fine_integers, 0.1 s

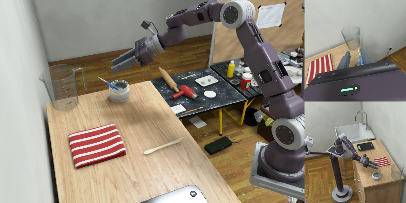R 716 -137 157, 80 36 -48, 44 -89 7, 38. Camera 238 624 641, 32 -74 -59, -92 -39 -1
71559,-13742,15712,-24745,-6328,-14996,3805

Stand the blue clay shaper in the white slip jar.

71564,-13480,16488,-24729,-6343,-14987,3805
